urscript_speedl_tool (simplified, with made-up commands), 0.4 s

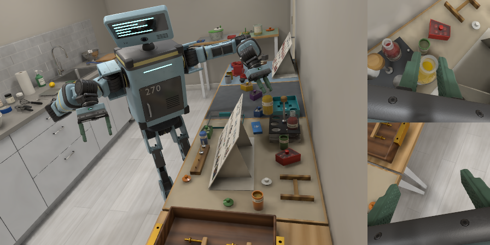R -434 483 956, 16 77 -62, -96 -1 -26, 90. L 316 542 1273, 25 73 -63, -94 1 -35, 24. Base. Camera 1682, -8 45 89, 98 17 0

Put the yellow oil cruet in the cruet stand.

right: speedl(in_tool([0.000, 0.000, 0.000, 0.00, 0.00, 0.00]), a=5)
right: rq_move(47)
left: speedl(in_tool([-0.152, -0.145, -0.012, 0.04, 0.01, -0.01]), a=5)
left: rq_move(218)
set_base([-0.001, 0.001, 0.000])
